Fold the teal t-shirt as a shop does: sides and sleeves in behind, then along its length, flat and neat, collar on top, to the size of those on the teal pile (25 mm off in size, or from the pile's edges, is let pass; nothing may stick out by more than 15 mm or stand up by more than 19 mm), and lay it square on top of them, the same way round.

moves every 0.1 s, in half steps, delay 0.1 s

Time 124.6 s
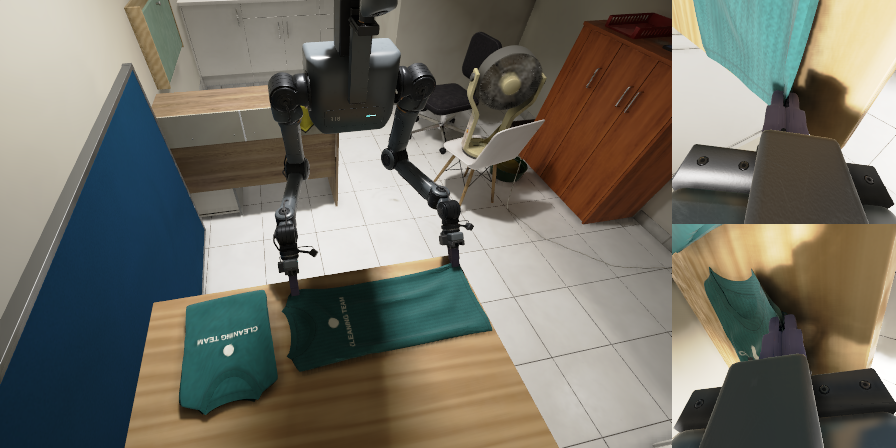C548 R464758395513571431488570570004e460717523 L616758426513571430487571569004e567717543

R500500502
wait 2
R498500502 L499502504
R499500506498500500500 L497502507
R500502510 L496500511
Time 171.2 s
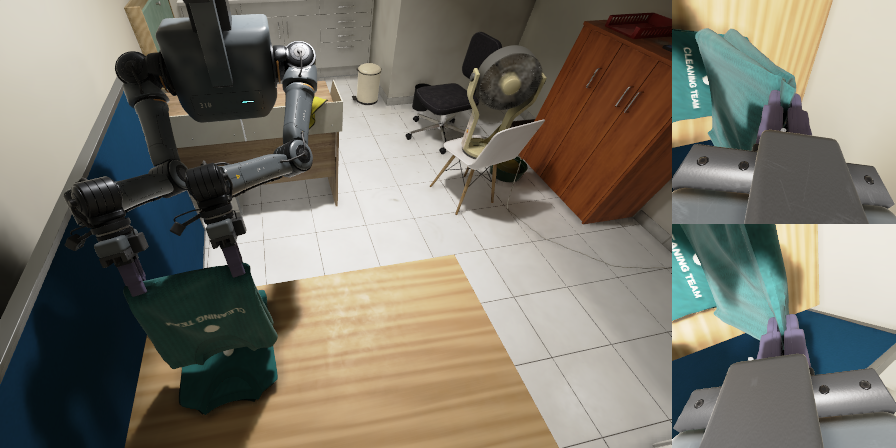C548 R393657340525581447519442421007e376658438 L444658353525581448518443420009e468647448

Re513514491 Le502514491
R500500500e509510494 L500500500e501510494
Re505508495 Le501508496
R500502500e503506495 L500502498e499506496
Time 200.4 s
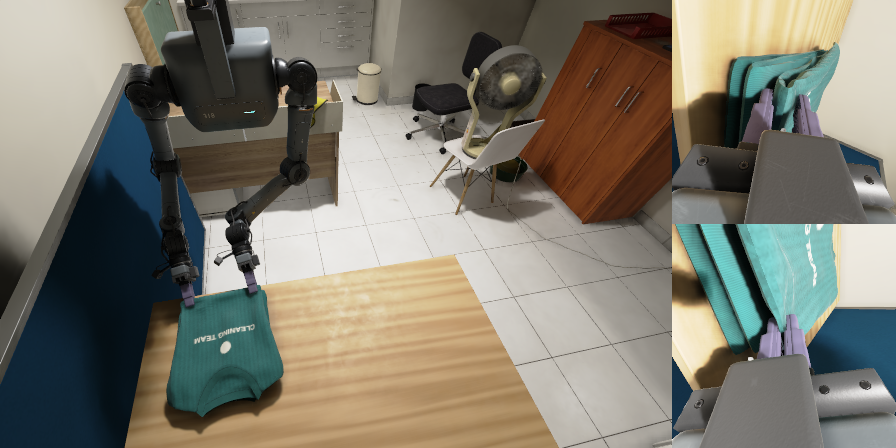C548 R379748379532546417511412455007e333701509 L430748392532547418510412454026e461698497

L493500497
L491500496500504502500
L486502493499506504500
L486502493499508504500
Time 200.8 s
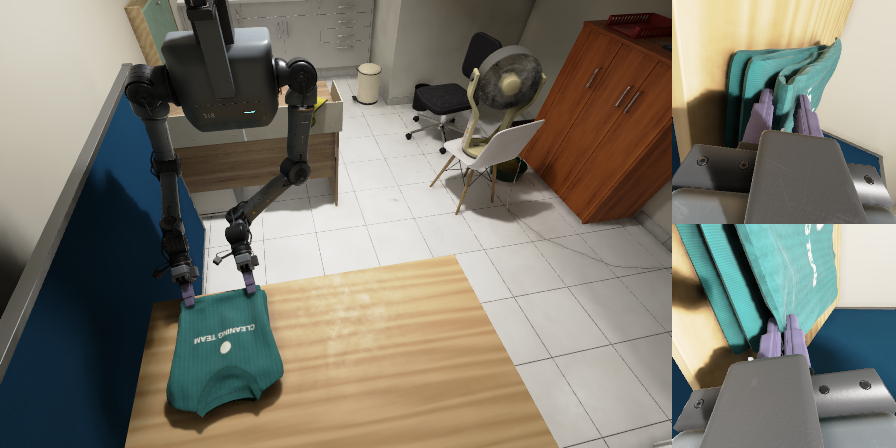C548 R379748379532546417511412455007e333701509 L428748391529547417511412454026e461699498

L487502495499508504500
L484502493499508504500
L484502493500508502500
R498500500 L486502493500506502500
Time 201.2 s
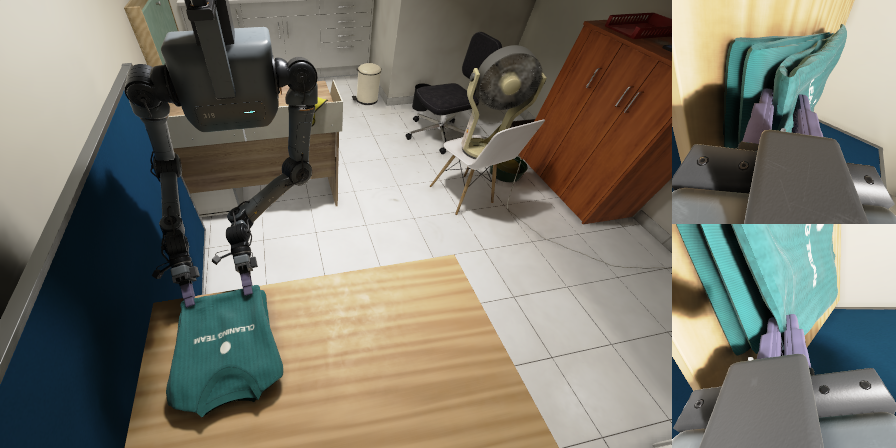C548 R379748379532546417511412455007e333701509 L425748390523547415511412454025e463699498

L491502494498504502500
hold
hold
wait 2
L500500500500500500475
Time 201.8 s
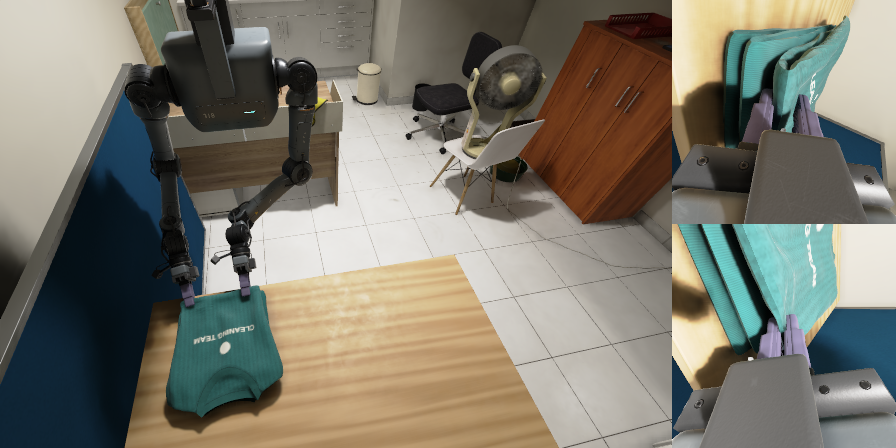C548 R378748379532546417511412455007e333701509 L424749389521547414511412455026e463699498

hold
hold
hold
hold
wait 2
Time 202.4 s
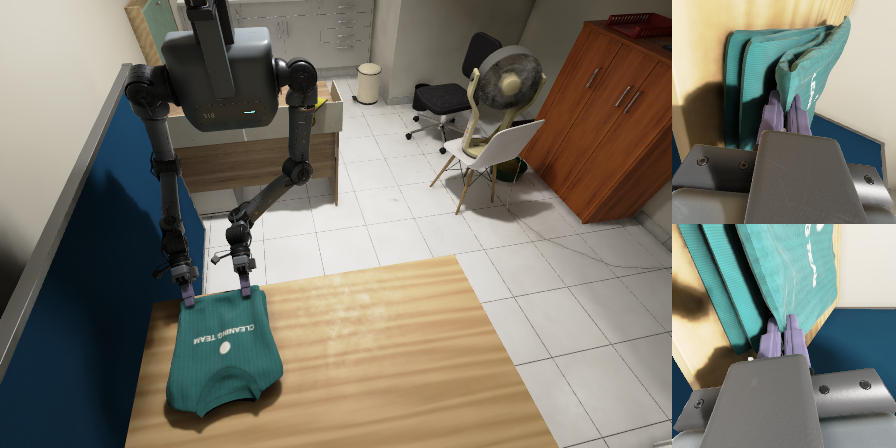C548 R378748379532546417511412455007e333701509 L424749389521547414511412455008e463699498

hold
hold
hold
R500500500500500500519
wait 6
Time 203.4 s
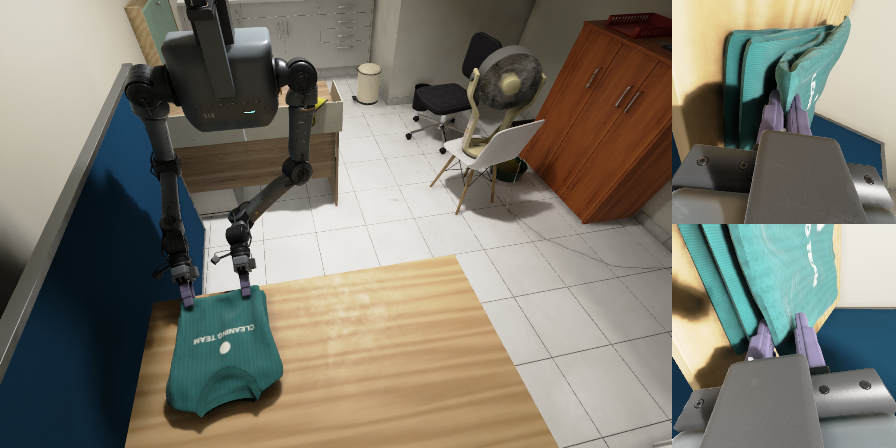C548 R378748379532546417511412455026e333701509 L424749389521547414511412455008e463699498

R504500501500502500500
R508502500500504502500
R515502501498506502500 L500502500
R515502501498506502500 Le505498493
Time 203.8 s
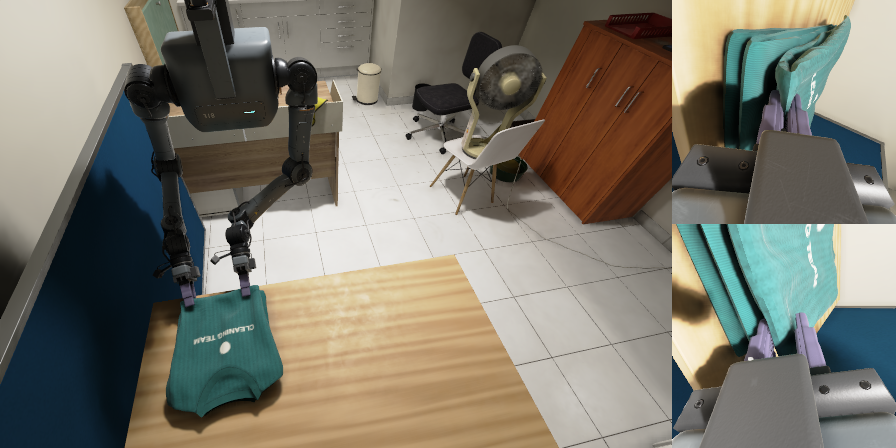C548 R379748380530547417511412454026e335702509 L424749389521547414511412455008e463699498

R515502501499506504500
R516502499499508504500
R516502501499508504500
R516502501498506502500
